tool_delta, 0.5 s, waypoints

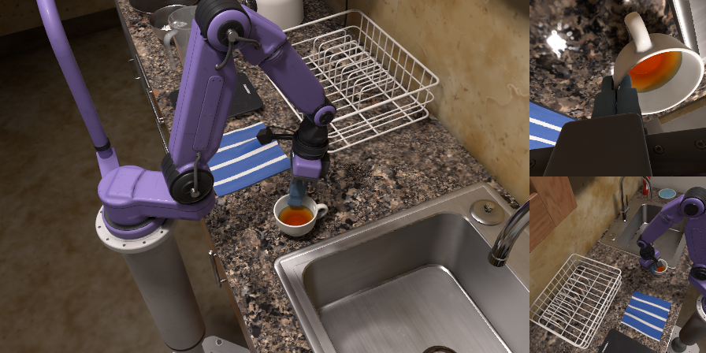R 1 824 696, -24 96 -13, 0 -14 -99, 6. Camera 876, -5 73 68, 100 7 0

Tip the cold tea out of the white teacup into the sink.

R500504490500500500495
